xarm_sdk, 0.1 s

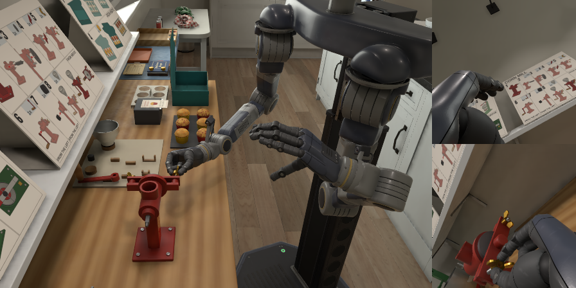R 457 -51 164, 43 90 8, 90 -43 -3, 3, tips 16 34 124, 16 58 126, 7 45 63, -10 43 56, -22 42 51. L 343 233 381, 71 -58 -40, -34 21 -92, 96, tips 15 12 123, 21 -106 124, 4 -106 125, -13 -107 122, -28 -104 102. Base. Camera 670 742 781, -33 -78 -54, -93 37 2
right.set_servo_cartesian([457.1, -51.5, 163.7, -18.5, -85.1, -97.0])
right.set_gripper_position(24)
right.move_thumb(16.3, 33.8, 124.0)
right.move_index(15.9, 58.4, 125.5)
right.move_middle(6.8, 44.7, 62.6)
right.move_ring(-10.0, 43.1, 55.5)
right.move_little(-22.0, 41.8, 50.7)
left.set_servo_cartesian([343.0, 233.1, 381.5, -113.4, -3.1, -128.2])
left.set_gripper_position(850)
left.move_thumb(15.0, 12.0, 123.1)
left.move_index(21.1, -105.7, 124.2)
left.move_middle(4.0, -106.2, 125.3)
left.move_ring(-12.5, -106.9, 121.5)
left.move_little(-28.1, -104.4, 102.2)
base.move(0.0, 0.0, 0.0)

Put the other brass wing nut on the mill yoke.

right.set_servo_cartesian([457.9, -47.3, 164.1, -19.3, -85.1, -95.7])
right.set_gripper_position(2)
right.move_thumb(17.3, 49.2, 118.4)
right.move_index(18.7, 41.8, 119.4)
right.move_ring(-10.1, 43.4, 55.4)
right.move_little(-21.6, 41.8, 50.7)
left.set_servo_cartesian([342.8, 233.0, 381.6, -113.4, -3.0, -128.2])
